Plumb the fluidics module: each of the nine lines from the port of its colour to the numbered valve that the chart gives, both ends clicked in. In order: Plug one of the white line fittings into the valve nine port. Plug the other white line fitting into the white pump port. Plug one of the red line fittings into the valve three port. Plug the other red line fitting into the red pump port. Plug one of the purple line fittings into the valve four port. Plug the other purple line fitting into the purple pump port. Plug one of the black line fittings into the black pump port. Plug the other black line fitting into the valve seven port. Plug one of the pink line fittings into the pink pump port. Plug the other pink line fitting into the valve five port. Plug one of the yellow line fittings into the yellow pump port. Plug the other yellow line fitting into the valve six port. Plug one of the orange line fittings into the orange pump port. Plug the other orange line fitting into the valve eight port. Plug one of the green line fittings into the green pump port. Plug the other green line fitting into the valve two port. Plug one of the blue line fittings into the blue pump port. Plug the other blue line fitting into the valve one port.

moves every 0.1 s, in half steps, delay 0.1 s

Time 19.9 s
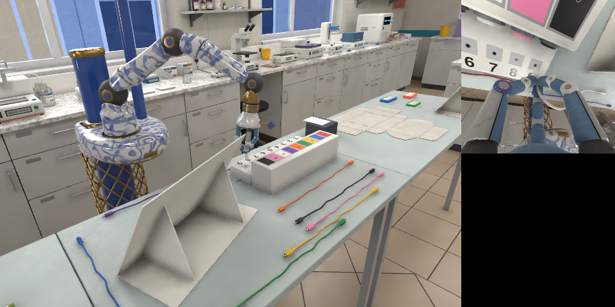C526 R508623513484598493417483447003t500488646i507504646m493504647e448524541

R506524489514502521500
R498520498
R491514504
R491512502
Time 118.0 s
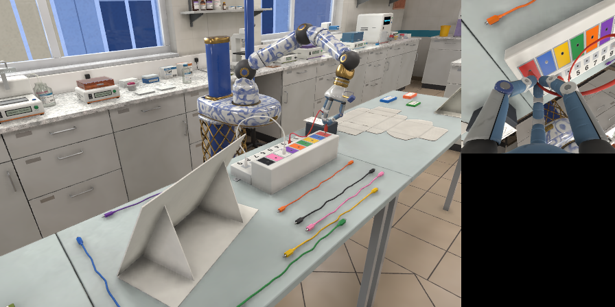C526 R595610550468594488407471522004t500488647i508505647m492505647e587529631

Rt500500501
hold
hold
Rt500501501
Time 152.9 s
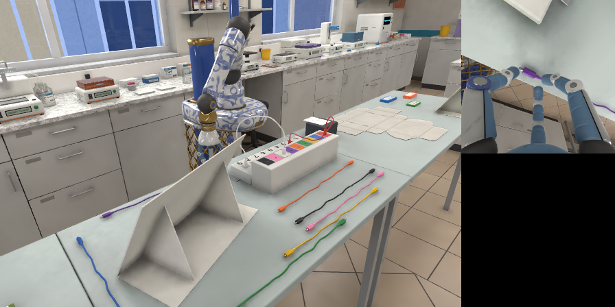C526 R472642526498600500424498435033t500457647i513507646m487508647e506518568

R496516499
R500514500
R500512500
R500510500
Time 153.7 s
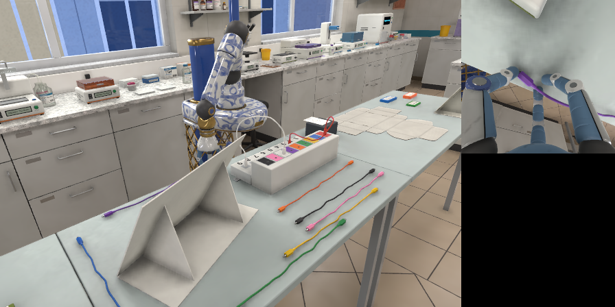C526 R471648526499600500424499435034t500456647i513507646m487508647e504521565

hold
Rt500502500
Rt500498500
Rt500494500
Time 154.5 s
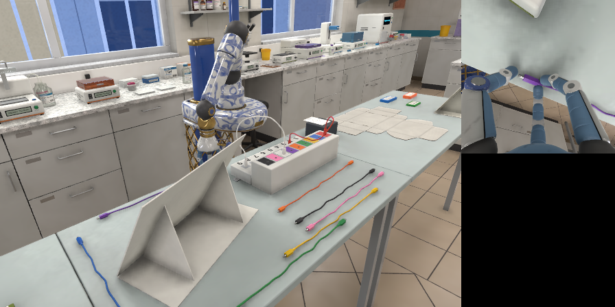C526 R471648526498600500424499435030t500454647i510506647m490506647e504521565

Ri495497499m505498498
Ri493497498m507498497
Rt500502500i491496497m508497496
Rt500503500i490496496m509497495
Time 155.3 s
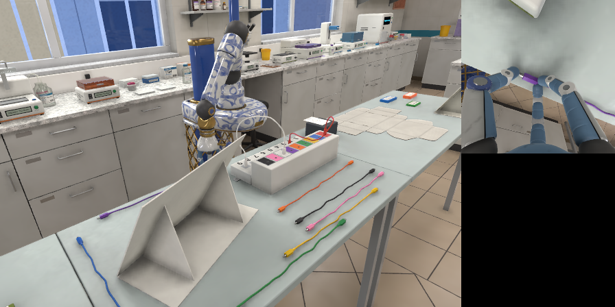C526 R471648526498600500424498435024t500457647i508504648m492504647e504521565

R497500495516500483500t500500499i500501499m501500500
R491498492532500466500i501502499m502500499
R487498491542500453500i502503500m503501499
R487494491545500448500i500503499m504501498
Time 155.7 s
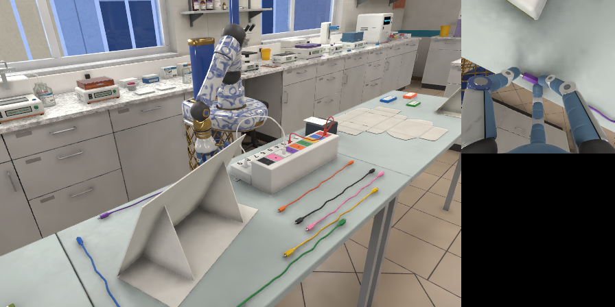C526 R470647525510599510425514436024t500458646i508504647m492504647e500525562

R489492494546500446500i498501499
R489490496543500450500i497499499m501500500
R493490496535502458500i498498500m499499501
R494490499527502469500
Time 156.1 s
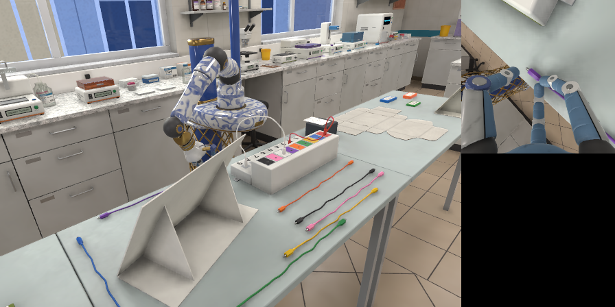C526 R469645524543581540438559448025t500457646i509506647m495505646e481546553

R498494502516500481500m499499500
hold
hold
hold
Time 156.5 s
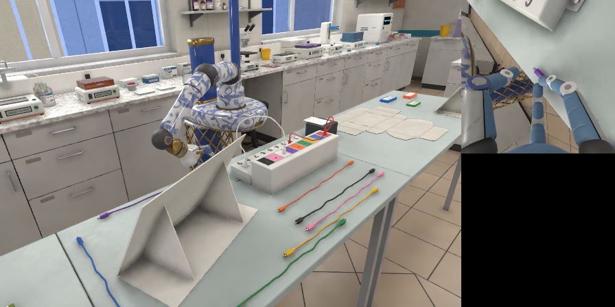C526 R469644525554568549448573456024t500457646i508505647m493504647e473558552

Rt500509501
Rt500504503
Rt500504503
Rt500505503
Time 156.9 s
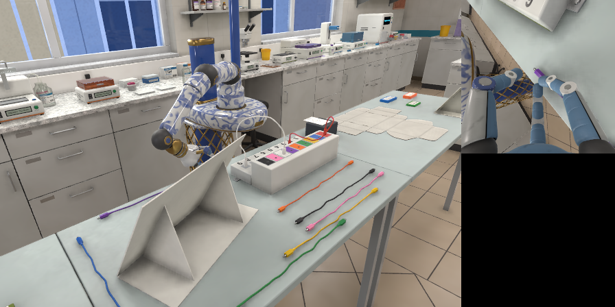C526 R469644525555568549448573456021t500462648i508505647m493504647e473558552

Rt500507501
Rt500509500
Rt500510499
Rt500510499
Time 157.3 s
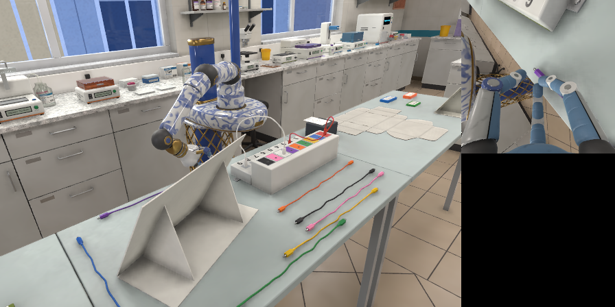C526 R469644525555568549448573456015t500470650i508505647m493504647e473558552

Rt500510499
Rt500510498
Rt500510498
hold
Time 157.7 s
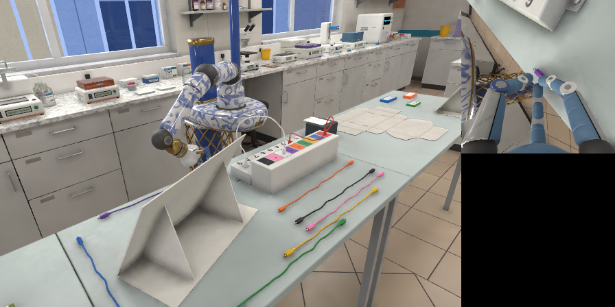C526 R469644525555568549448573456007t500483648i508505647m493504647e473558552

hold
R500500500495500503500
R500500500492500509500
R502500500487500516500
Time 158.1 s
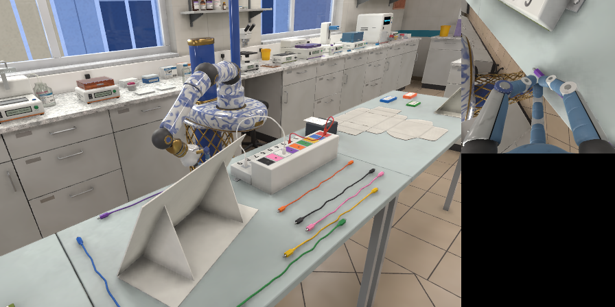C526 R469644525554570547447571455003t500488647i508505647m493504647e473557552

R502500500481500523500
R504500503476500528500e557424510
R504502503473500531500
R504502503470500535500
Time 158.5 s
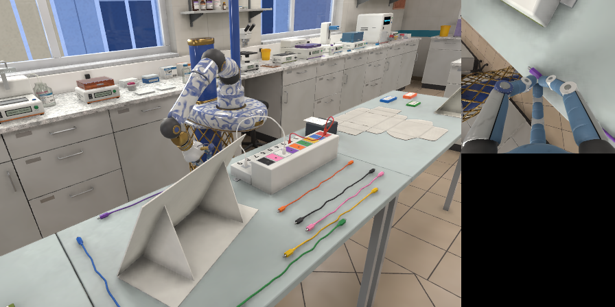C526 R469645525541584536436554446003t500488647i508505647m493504647e481545554

R502502502470500535500
R504502503470500535500
R504504501470500535500
R504502501473498531500
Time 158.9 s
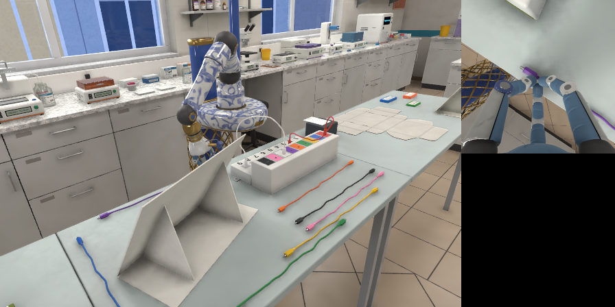C526 R469646525518597517426525437003t500488647i508505647m493504647e494530559

R502502502478498526500
R500506500484500519500
R500508500489500512500
R500508500494500507500t500497501
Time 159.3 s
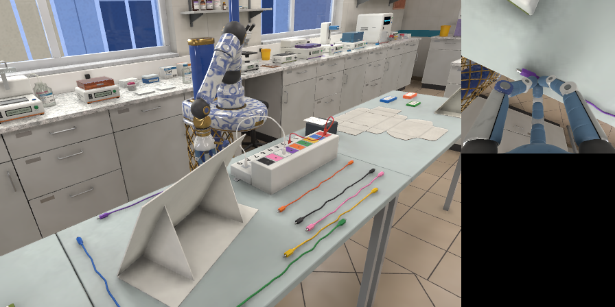C526 R469646525502600502424503435002t500491646i508505647m493504647e502522564

Rt500494503
Rt500493503
R502502500t500491504
Rt500485501i509505499m492505499
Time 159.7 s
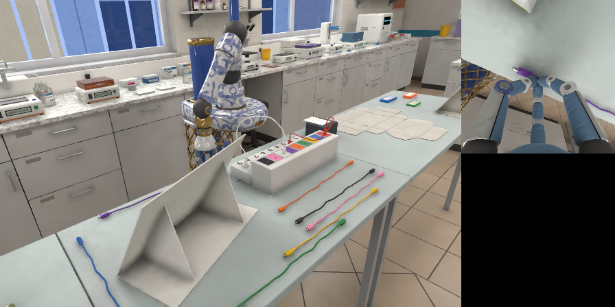C526 R469646525499600500424500435003t500489646i508505647m493504647e503521565

Rt500488498
Rt500489497m492505499
Rt500489496i510506500m490506500
Rt500488496i512506501m489507501
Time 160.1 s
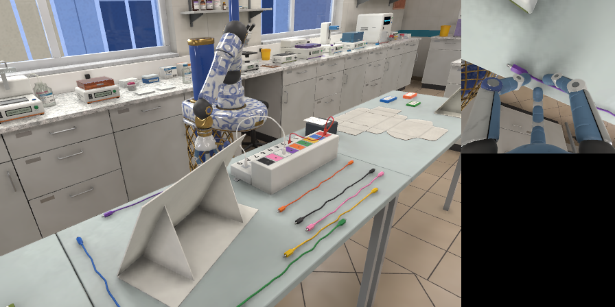C526 R469646525499600501424500435024t500476644i516509646m485508645e503521565

Rt500481500i512507501m487508502
Rt500486503i513507501m487508501
Rt500487506i513508500m487508500
Rt500493506i511506500m489506500
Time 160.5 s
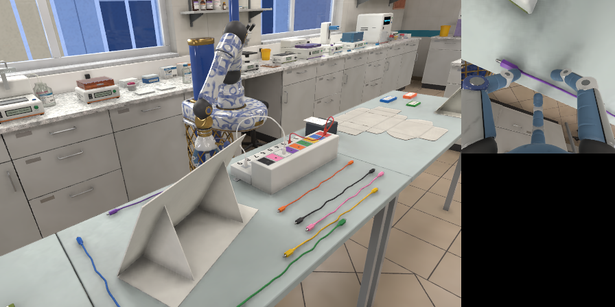C526 R469646525499600501424500435058t500459644i530517647m470517647e503521564

Rt500497506
Rt500499504m496502500
Rt500501502
Rt500503498
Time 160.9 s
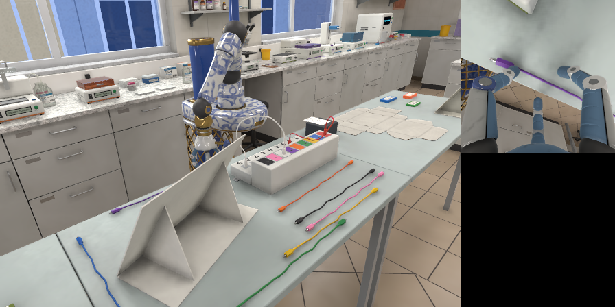C526 R469646525500600501424501435072t500456650i539522647m462522647e503521565

R500506500500500502500t500501495
R500496500t500495495
R500482500t500493494
R500462500t500499498
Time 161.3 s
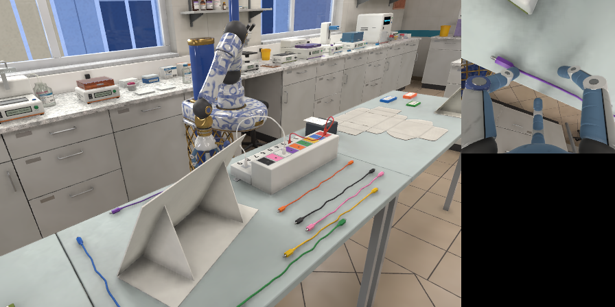C526 R469645525500600501424501435073t500455645i539522647m461522647e503521565

R500448500t500503501
R502440500t500503503
R502442500
R500454500
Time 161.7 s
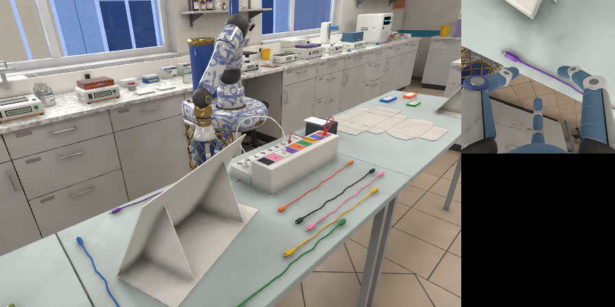C526 R469634525499600501424500435073t500456646i539522647m461522647e505515569

R500470498
R500486498
hold
hold
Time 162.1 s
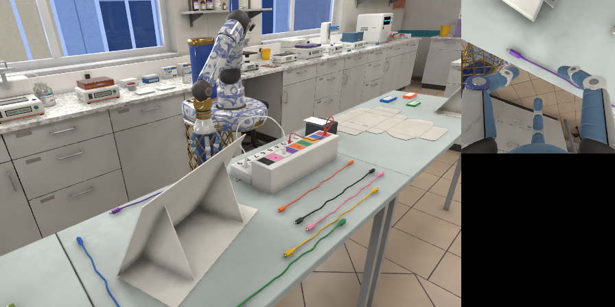C526 R469629524499600501424500435073t500457646i539522647m461522647e506512573

Ri491495500m510495500
Ri490495502m509495502
Ri490495502m509495502
Ri490494501m510494501
Ri488493500m512493500
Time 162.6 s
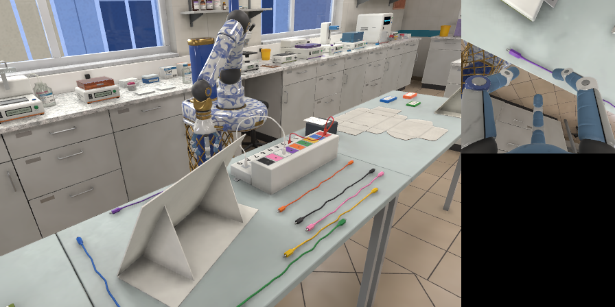C526 R469629524499600501424500435059t500456646i529517649m470518649e506512573

Ri487492499m513493499
Ri489494498m511493498
Ri493496498
hold
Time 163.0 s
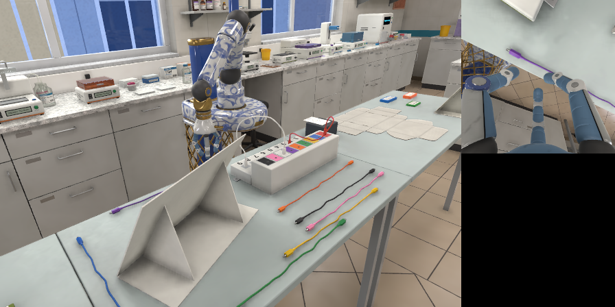C526 R469629524499600501424500435038t500456646i516509648m484509647e506512573

hold
R500506502
R502516502
R503528505
R505538505498500502500
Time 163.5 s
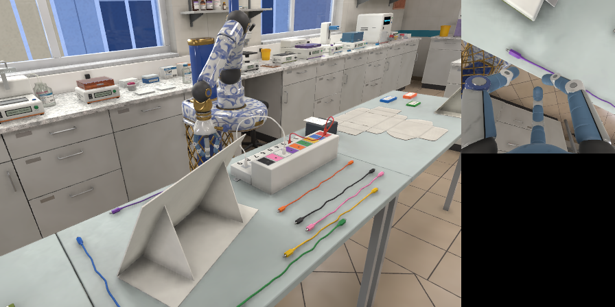C526 R469631525499600501424500435034t500456646i514508647m486508647e506513572

R505544507
R505542507498500502500
R503532505
R502520502
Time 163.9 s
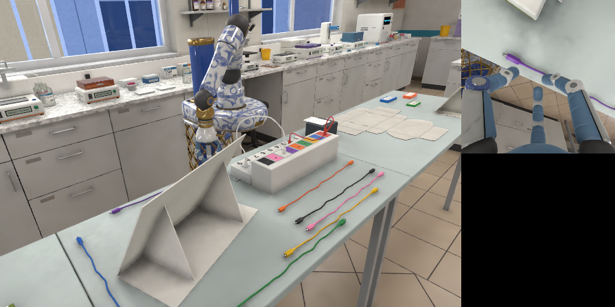C526 R470639526498600500424499435034t500456646i514508647m486508647e505516569

R502510502
hold
hold
hold
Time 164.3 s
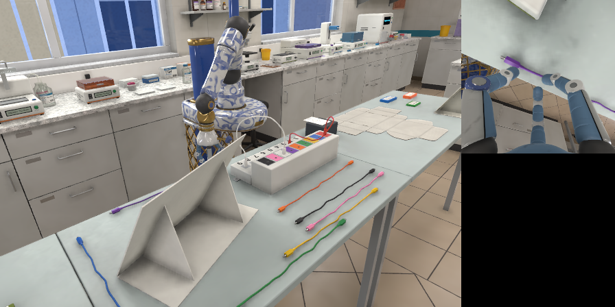C526 R471642526498600500424498435034t500456646i514508647m486508647e505517568

R507500506
R514500509500498500500
R522500515500496502500
R523500517500494502500
R521500517
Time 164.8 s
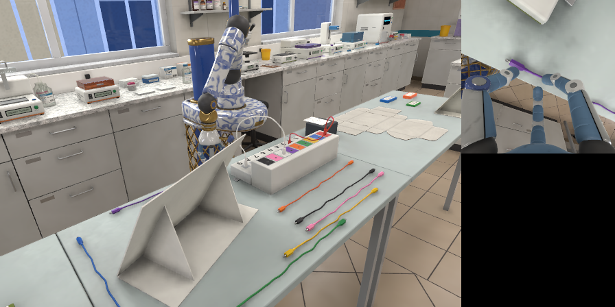C526 R473642528498600499425498434034t500456646i514508647m486508647e506516569

R518500514500496500500
R511500508
hold
hold
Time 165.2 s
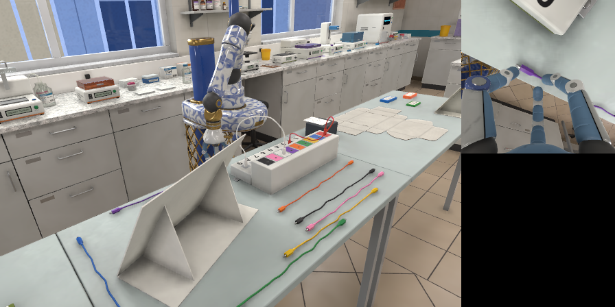C526 R477642531497600499427497432034t500456646i514508647m486508647e508514571

hold
R500506500500506498500e505508495
R500512502500512498500
R500516502
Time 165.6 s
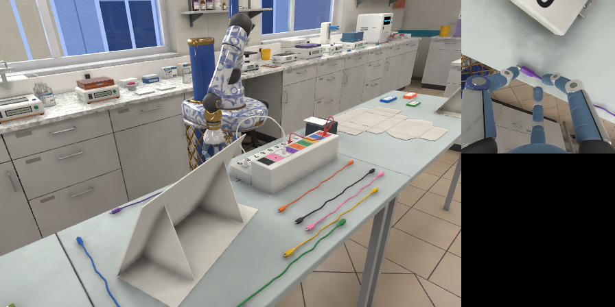C526 R477643531498600499425498434034t500456646i514508647m486508647e508515570

R498516502
R498516500
R500512500
R502510500
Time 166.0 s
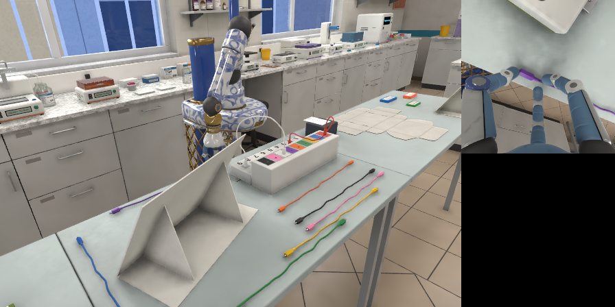C526 R477646531498600499424498435034t500456646i514508647m486508647e508517568

R500508500t500501501
hold
R498504500t500503502
Rt500503501
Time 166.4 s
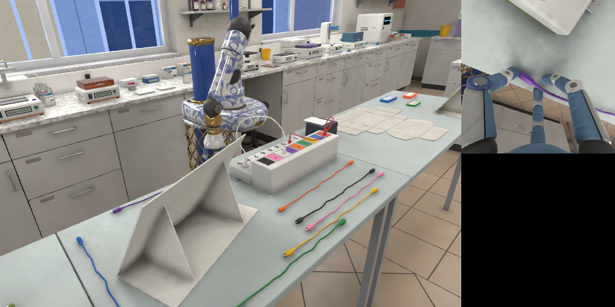C526 R477647531499600500424499435034t500457647i514508647m486508647e508518568

Rt500504501
Rt500503499i493496500m507496500
Rt500501498
hold
Rt500497498
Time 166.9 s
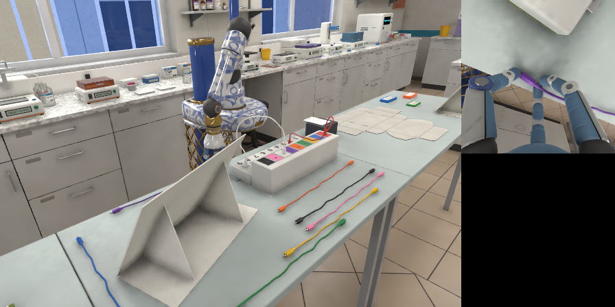C526 R477648531499600500424499435025t500459646i509505647m491505647e508518568

Rt500496499
Rt500496500
Rt500497502
Rt500500502
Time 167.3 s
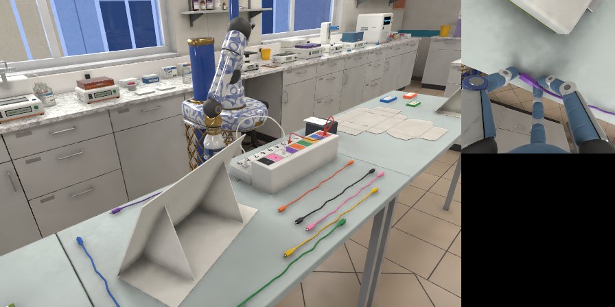C526 R477648531498600499424498435025t500455645i507504647m492504647e508518568

Rt500502501
hold
Rt500504500
Rt500505500
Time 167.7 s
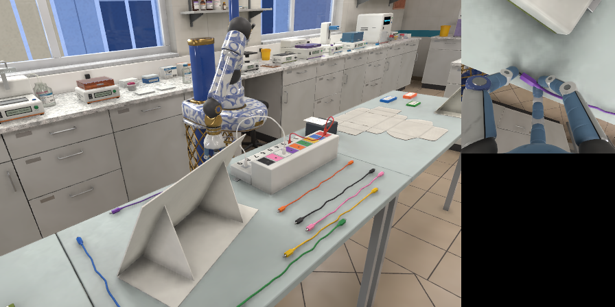C526 R477648531498600499424498435025t500456647i507504647m492504647e508518568

Rt500506499
R500500498503502496500
R497498495516500483500t500501499
R493496494530500465500t500497499m501500499
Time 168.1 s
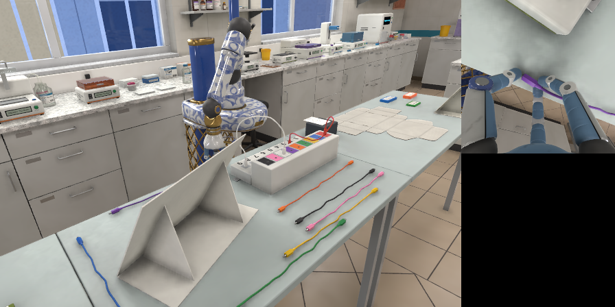C526 R477648531500600501423501436021t500461646i507504647m492504647e507518567

R489494492540500453500t500496500
R489494492545500448500t500497501
R489492494546500446500
R491490494543500448500
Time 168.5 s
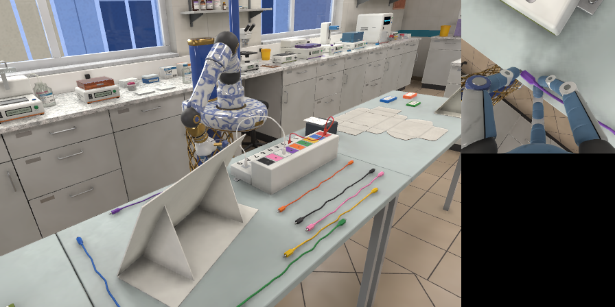C526 R476646530532590529431543443024t500457646i507504647m493504646e494530559

R493490496535500456500
R494492499525502468500
R498494500514502482500
hold
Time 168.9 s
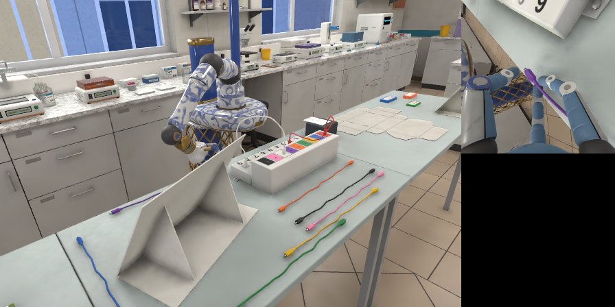C526 R475644530555569547446572456024t500457647i507504647m493504646e479548553

R502500500500500498500
R500500500
Rt500510500
Rt500504503
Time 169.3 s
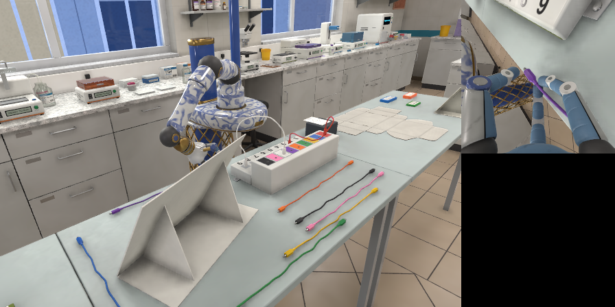C526 R475644530556568548447573457024t500457647i507504647m493504646e477551553

Rt500504503
Rt500505502
Rt500507501
Rt500509500
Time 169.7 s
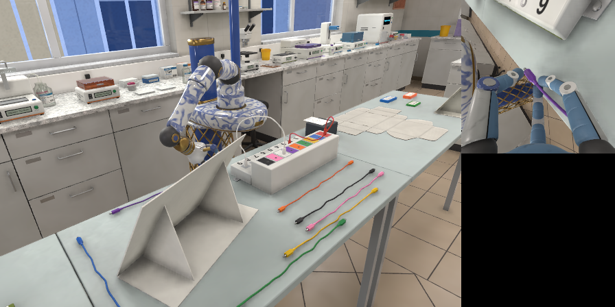C526 R475644530556568548447573457018t500466649i507504647m493504646e477551553

Rt500509500
Rt500510499
Rt500510498
Rt500511498
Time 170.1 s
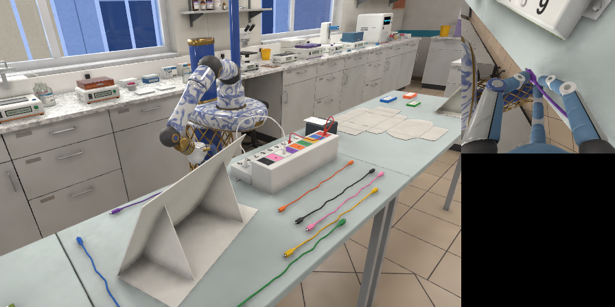C526 R475644530556568547447573457011t500477649i507504647m493504646e477551553

Rt500510498
Rt500510498m500499501
Rt500511497
R500498500t500511495i499499499m501498500
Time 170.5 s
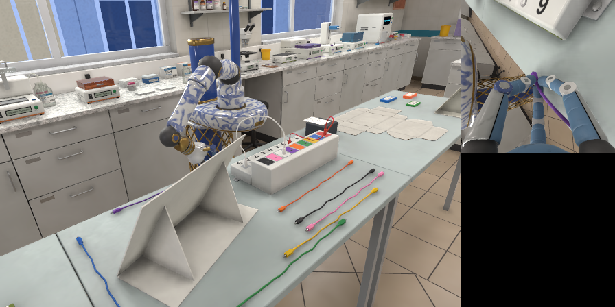C526 R475644530556568547447573457004t500488647i507505647m492505647e477551553

R500494500m503497499
R500488500t500506495i498497498m504495497
R498480498498500502500t500503496i497495497m505493496
R498472491497500505500t500499498i496494497
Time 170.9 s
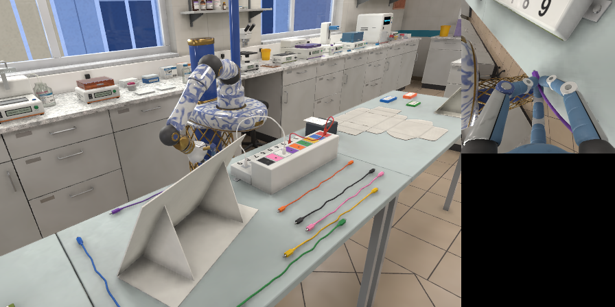C526 R475642530556568547447573457003t500492645i508505647m492506648e478550553

R495460483491500513500
R491452474486500520500
R487446465482500527500
R484442456479502534500
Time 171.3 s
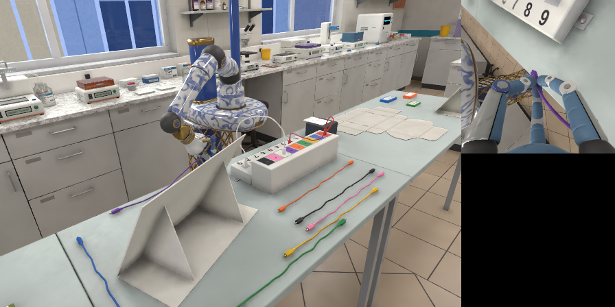C526 R474634525548577542440563451003t500488645i508502646m491503647e481541555

R483440452476502538500
R486438450476504540500
R486436450476506540500
R489434453474506540500
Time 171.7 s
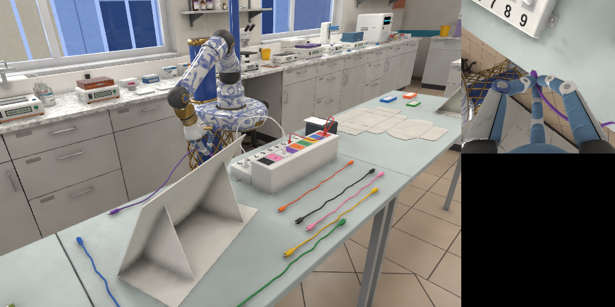C526 R469622515525593526425536445003t500488645i508502646m491503647e490528560

R494434458474504540500e564450538
R503430466474504538500e567454540
R519428479475506534500
R535430501478508530500
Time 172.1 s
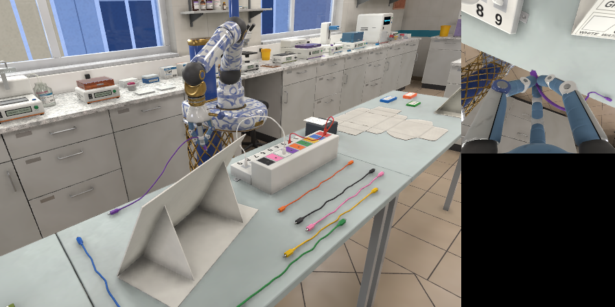C526 R468608506499600508417503444003t500488645i508502646m491503647e503518567

R556436528485510523500
R575446552491510516500
R587462573494512507500
R594474589498512502500
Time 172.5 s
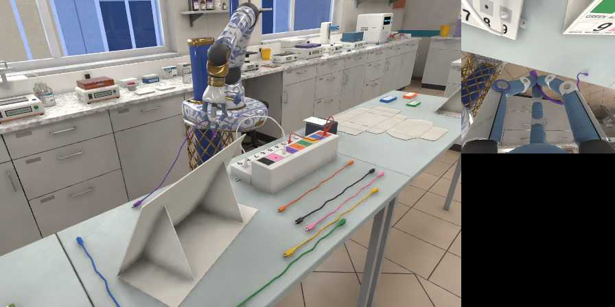C526 R480595512484599497415484450003t500488645i508502646m491503647e516505583

R596484597500512500500
R598490600500512500500
R598494600502514500500
R601500596502514498500
